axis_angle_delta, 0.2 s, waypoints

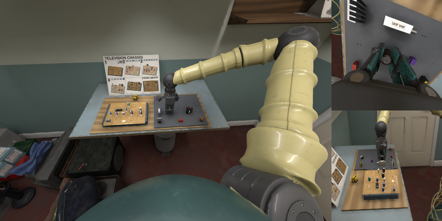R 624 -292 47, 0 1 -100, 94 -35 0, 21. Camera 124 -35 628, 63 -29 -72, -42 -91 0

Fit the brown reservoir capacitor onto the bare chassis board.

position: -0.1 0.0 0.5; rotation: -0.83 0.36 0.44 0.1; gripper: 0.0
